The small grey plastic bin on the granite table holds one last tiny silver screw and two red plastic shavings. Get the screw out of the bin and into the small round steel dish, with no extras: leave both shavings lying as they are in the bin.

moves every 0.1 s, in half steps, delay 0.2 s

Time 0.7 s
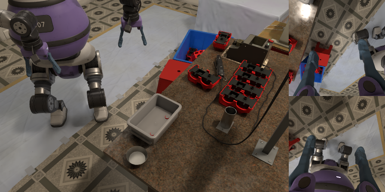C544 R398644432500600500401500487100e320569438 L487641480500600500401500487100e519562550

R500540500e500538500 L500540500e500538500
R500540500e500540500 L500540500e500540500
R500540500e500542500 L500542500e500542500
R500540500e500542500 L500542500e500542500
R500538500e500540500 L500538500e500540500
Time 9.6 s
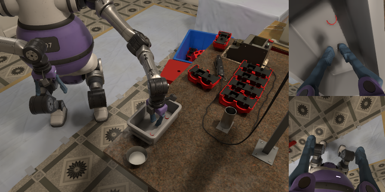C544 R398670432500600500401500487100e320597438 L513700413500600500566500425014e494647491

L497504500500500500496
L497508500
L500512500
L500512500
L500508500
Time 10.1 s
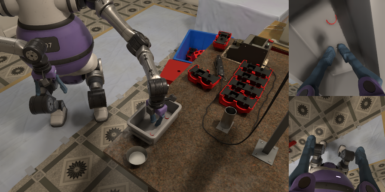C544 R398670432500600500401500487100e320597438 L512701413500600500567500425010e494647491

L500504500
hold
hold
L500502500500500500495
L500502500500500500495
hold
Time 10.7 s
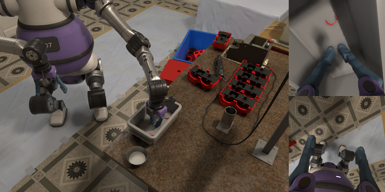C544 R398670432500600500401500487100e320597438 L512703413500600500567500425010e493647491

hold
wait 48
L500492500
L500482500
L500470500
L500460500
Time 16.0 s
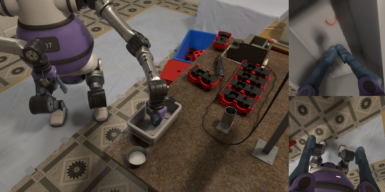C544 R398670432500600500401500487100e320597438 L512703413500600500567500425000e493647491

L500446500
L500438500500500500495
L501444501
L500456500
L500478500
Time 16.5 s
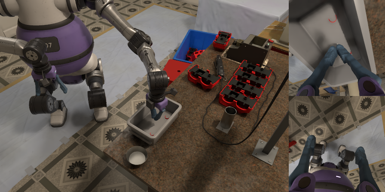C544 R398670432500600500401500487100e320597438 L512690413500600500566500425000e496644491

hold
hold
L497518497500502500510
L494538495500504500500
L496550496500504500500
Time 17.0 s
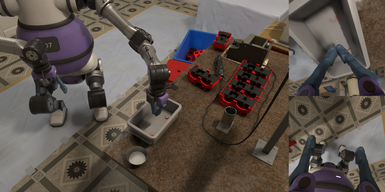C544 R398670432500600500401500487100e320597438 L513684413500600500567500425000e497642490

L497552500500504500500
L499548501
L499542499
L500534500
L500528500
